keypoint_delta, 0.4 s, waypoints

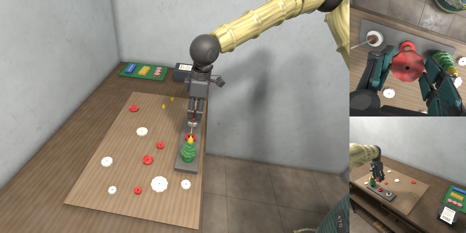R 96 432 552, -1 100 0, -16 0 -99, 54. Camera 607, 3 64 77, 100 -5 0

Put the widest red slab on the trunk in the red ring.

R500544500498500490501500509
